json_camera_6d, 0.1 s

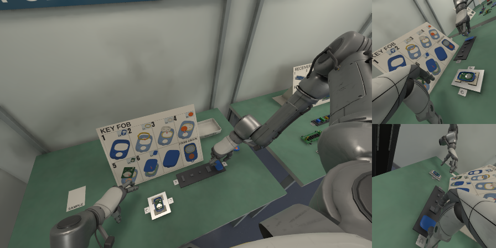R 163 187 758, 0 70 72, -94 25 -25, 22, tips 15 24 122, 17 78 124, 7 47 80, -11 43 71. L -229 309 613, 8 57 82, -25 81 -53, 104, tips 9 10 133, 26 -113 135, 7 -113 135, -10 -43 72. Base. Camera 1521, 0 -70 -72
{"right": {"position": [0.163, 0.187, 0.758], "rotation": [0.354, 0.670, -0.652, -0.935, 0.252, -0.249], "gripper": 0.022, "thumb": [0.015, 0.024, 0.122], "index": [0.017, 0.078, 0.124], "middle": [0.007, 0.047, 0.080], "ring": [-0.011, 0.043, 0.071]}, "left": {"position": [-0.229, 0.309, 0.613], "rotation": [0.965, 0.163, -0.207, -0.251, 0.809, -0.532], "gripper": 0.104, "thumb": [0.009, 0.010, 0.133], "index": [0.026, -0.113, 0.135], "middle": [0.007, -0.113, 0.135], "ring": [-0.010, -0.043, 0.072]}, "base": [0.000, 0.000, 0.000]}

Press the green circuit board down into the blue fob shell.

{"right": {"position": [0.163, 0.187, 0.758], "rotation": [0.354, 0.670, -0.653, -0.935, 0.252, -0.249], "gripper": 0.022, "thumb": [0.016, 0.023, 0.123], "index": [0.017, 0.077, 0.124], "middle": [0.007, 0.047, 0.080], "ring": [-0.011, 0.044, 0.070]}, "left": {"position": [-0.207, 0.317, 0.604], "rotation": [0.937, 0.127, -0.327, -0.304, 0.758, -0.577], "gripper": 0.104, "thumb": [0.009, 0.010, 0.133], "index": [0.026, -0.112, 0.135], "middle": [0.007, -0.113, 0.135], "ring": [-0.010, -0.043, 0.071]}, "base": [0.000, 0.000, 0.000]}
